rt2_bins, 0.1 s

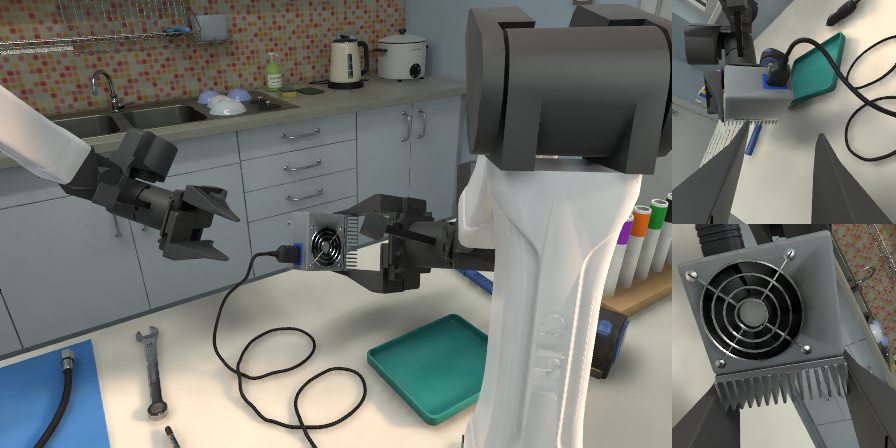R 398 -101 121, 36 90 -26, 46 7 88, 70. L 342 33 143, -6 -98 -21, -40 22 -89, 48. Camera -135 -246 412, 87 24 -43, 26 -97 -3

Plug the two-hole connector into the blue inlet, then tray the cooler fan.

0 127 124 127 120 131 129 52 128 132 128 133 127 126 91
